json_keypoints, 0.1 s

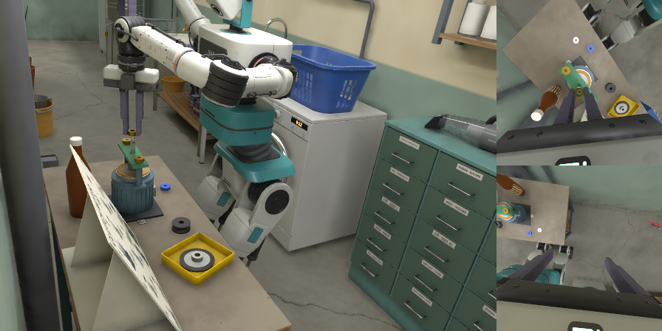R 340 -278 1206, 0 0 -100, 0 -100 0, 128. L 433 153 1010, 0 0 -100, -87 49 0, 22. Base. Camera 699 1192 1432, -47 -77 -43, -87 48 11
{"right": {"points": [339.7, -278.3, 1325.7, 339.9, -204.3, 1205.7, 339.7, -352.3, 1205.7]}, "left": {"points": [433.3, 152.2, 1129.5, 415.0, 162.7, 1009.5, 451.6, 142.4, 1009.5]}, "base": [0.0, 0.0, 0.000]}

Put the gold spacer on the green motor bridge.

{"right": {"points": [340.0, -278.2, 1325.7, 340.1, -204.1, 1205.8, 339.9, -352.1, 1205.7]}, "left": {"points": [433.1, 153.2, 1124.5, 424.3, 158.5, 1004.5, 442.1, 148.6, 1004.5]}}
